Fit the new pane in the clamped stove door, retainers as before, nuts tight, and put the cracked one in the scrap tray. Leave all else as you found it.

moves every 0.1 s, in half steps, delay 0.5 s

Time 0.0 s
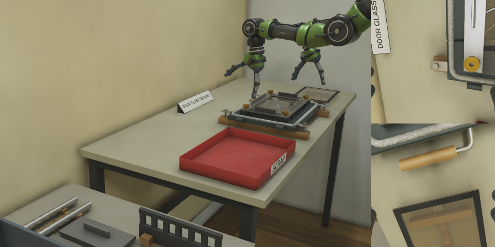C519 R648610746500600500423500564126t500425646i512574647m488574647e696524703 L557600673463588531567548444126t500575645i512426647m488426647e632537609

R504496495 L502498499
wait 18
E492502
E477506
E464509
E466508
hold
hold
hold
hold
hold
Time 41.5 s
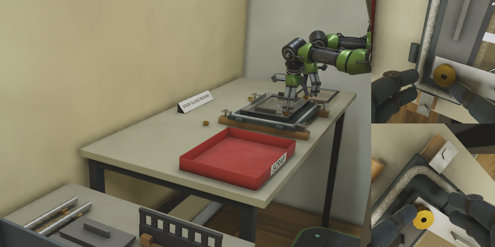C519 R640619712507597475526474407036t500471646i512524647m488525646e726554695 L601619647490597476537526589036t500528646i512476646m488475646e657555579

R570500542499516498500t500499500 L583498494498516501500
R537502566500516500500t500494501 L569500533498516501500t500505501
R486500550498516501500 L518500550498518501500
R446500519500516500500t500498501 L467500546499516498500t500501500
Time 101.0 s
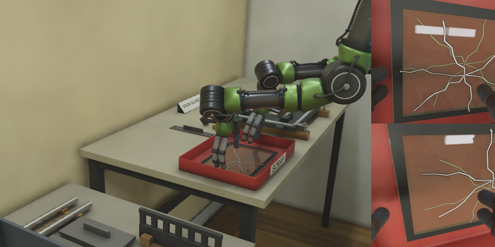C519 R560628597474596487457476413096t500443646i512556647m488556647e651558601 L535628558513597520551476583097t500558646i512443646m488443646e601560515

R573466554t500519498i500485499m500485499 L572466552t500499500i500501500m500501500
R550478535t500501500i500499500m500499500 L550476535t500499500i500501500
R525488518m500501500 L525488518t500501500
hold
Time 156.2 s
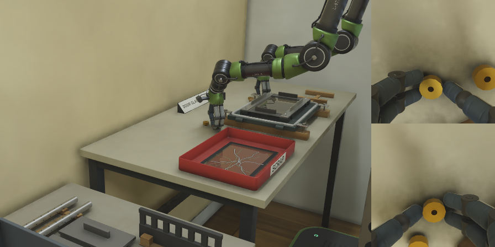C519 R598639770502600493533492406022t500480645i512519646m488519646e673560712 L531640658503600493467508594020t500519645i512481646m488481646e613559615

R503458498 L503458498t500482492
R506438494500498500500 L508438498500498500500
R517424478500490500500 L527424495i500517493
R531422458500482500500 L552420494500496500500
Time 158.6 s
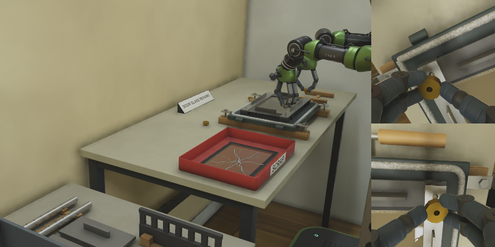C519 R636613714507600497593492463013t500486642i512515645m488517646e733551694 L599613650504600493453508588013t500514643i512484645m488484646e661551574

hold
R499500498 L501500502
R497502499
hold
L498500501
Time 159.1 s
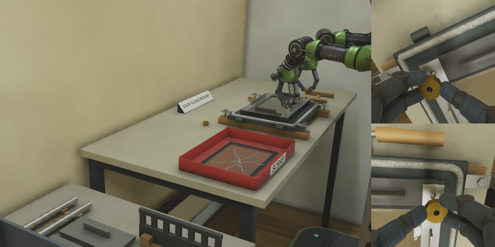C519 R637614713507600497593492463013t500486642i512515645m488517646e734550694 L599614650504600493452507587013t500514643i512484645m488484646e661550572

hold
Rt500526487i500474487m500471485 L500500500
hold
R500500500 L502502499
R501504502 L500506500
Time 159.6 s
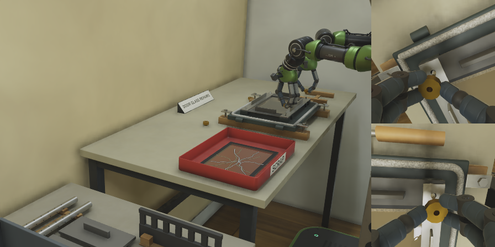C519 R636614713507600497593492463013t500486642i512515645m488517646e733550694 L599614650504600493452508587013t500514643i512484645m488484646e661550572

R501510502i500476488m500472486 L500510500
R501512502 L500512500
R501512502t500526487i500477489m500473487 L500514500
R502512503 L500514500
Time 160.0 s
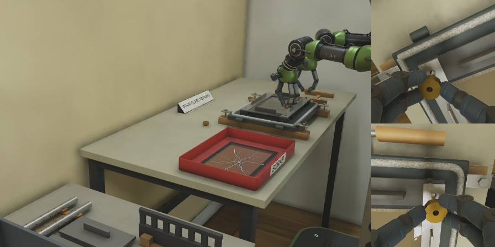C519 R636614713507600497593492463013t500485643i512514645m488516645e733550694 L599614650504600493452507587013t500514643i512484645m488484646e661550573

R501512502 L500512500
R501510502i500478489m500474487 L500510500
R502510499 L500510500
R502510499 L500510500
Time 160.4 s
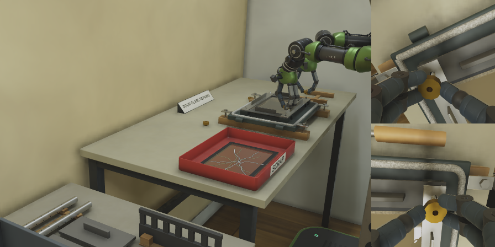C519 R637616713507600497593492463013t500485643i512514645m488516645e733551694 L599616650504600493452508587013t500514643i512484645m488484646e661550573

R502512499t500525488m500475488 L500512500
R500512500 L500512500
R500510500i500479490 L500510500
Lt500477489m500524488
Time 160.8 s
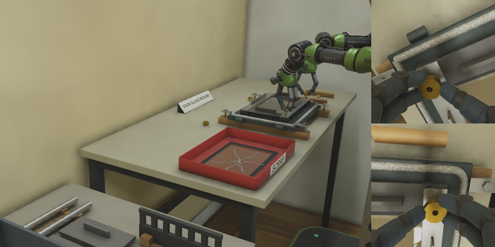C519 R637618714507600497593492463013t500485644i512514645m488516645e733551694 L599618650504600494452507587013t500514643i512484645m488484646e661550573

hold
hold
R500502500501534502500 L502502499502534499500
R502502499502568503500 L503502498503570501500
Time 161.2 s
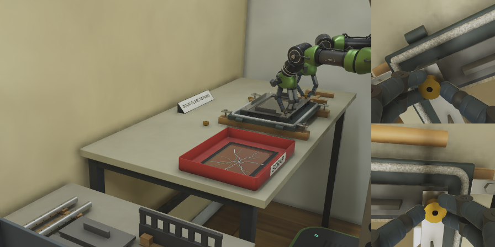C519 R637620714508600497593492463013t500484644i512514645m488516645e733551694 L599620650504600494452507587013t500514643i512484645m488484646e661551573

R502502499503596505500 L503502498505598501500
R502502499506616506500 L503502498507616500500i500519491m500522490
R502502499508630505500t500524488i500480490m500477488 L503502498511630498500
R501502497511638503500 L502500496510638497500
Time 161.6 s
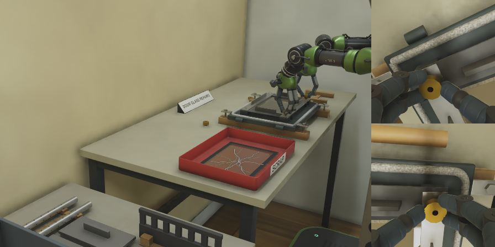C519 R637620714507600497592492462013t500484644i512514645m488516645e733551694 L599620650504600493453508588013t500515644i512485645m488484645e660551573

R501500497504622500500t500515494i500488495m500485494 L501500495505622497500t500484494i500512496m500513495
R500496496491578496500t500503499i500498500m500498500 L500494496491580505500t500497499i500502499m500502499
R499490494474536499500t500499500i500501501m500502501 L497490495479536515500t500501500i500499500m500499500
R499486491462512499500t500498499i500503500m500503500 L496484493471510525500t500501499i500497500m500497500
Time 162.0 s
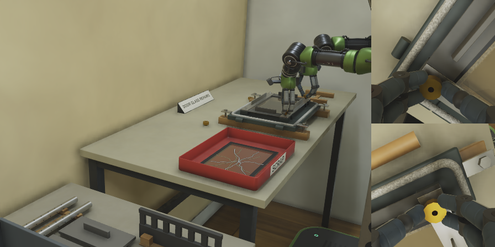C519 R637620714503600496557495418013t500484644i512513645m488516645e732551701 L600620650500600495509505599013t500516644i512486645m488485645e664552579

R510484485462502502500t500498500i500504500m500504500 L500484481472500527500t500501499i500496500m500496500
R536488471475494501500t500497499i500507500m500506500 L514488454481494519500t500502499i500493501m500494501
R549494457488488500500t500498500i500508501m500506501 L512494434491488508500t500502499i500493501m500494501
R529498443496486500500t500500499i500507501m500505501 L488498437497486502500i500494501m500494501
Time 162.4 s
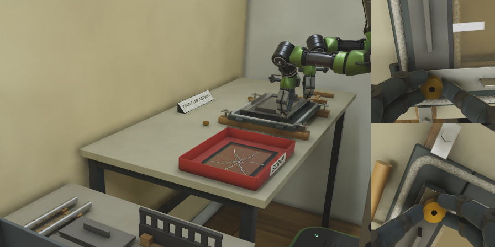C519 R638620713500600491496491400017t500481645i512514645m488516646e723556702 L600620650494600494567508573017t500519645i512485645m488485645e658556586

R486498446498486501500 L457500468500484500500i500496501
R439500469500486500500t500500501i500503501 L435500516500486500500i500497501
R420500504499486498500t500500501 L439500553500486500500t500501501
R431502544499486498500t500498501m500501500 L471500576498486501500
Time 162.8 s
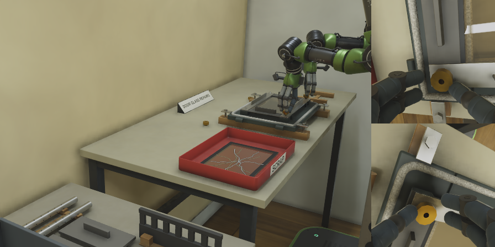C519 R641618711499597475496475403029t500473645i512519645m488520646e725555698 L600618646483597481565525572029t500527646i512481645m488480645e656555581

R470502563497484499500t500496501 L512502565498484501500t500506502
R521500546498486501500 L544500522500484500500t500503501
R563498516501486502500 L560498475500484500500t500501500
R586498492501486502500 L566498443501486502500
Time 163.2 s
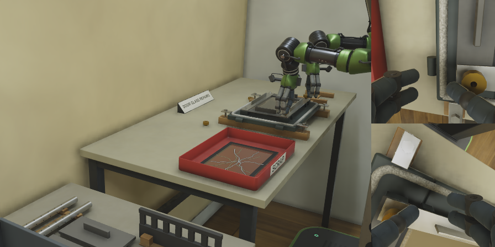C519 R638618702501597475505475403030t500477644i512524646m488524646e725555703 L594617641485597480558525577029t500522644i512476647m488476646e660555585

R578498478501486502500 L552498436501486502500t500499500
R544502457500486500500t500506499 L509502438500486500500t500494499
R492500449500486500500 L464500463500486500500t500495499
R443500460501486497500t500502500 L429500503499486498500t500498500
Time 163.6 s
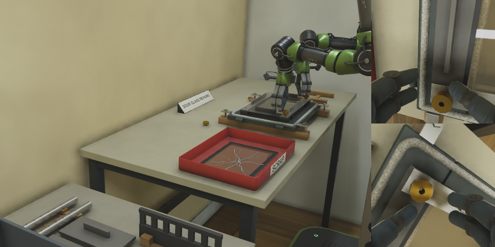C519 R633618711504596474513473405034t500473646i512525647m488525646e718557698 L595618650487597477551526582034t500527646i512475647m488476646e652557586

R419500490499486498500 L429502541500486500500
R423500531500486500500 L455500569500484500500t500502501
R458502554500486500500t500496501 L498502567500484500500t500506501
R510500548500486500500t500498500 L538500531500486500500
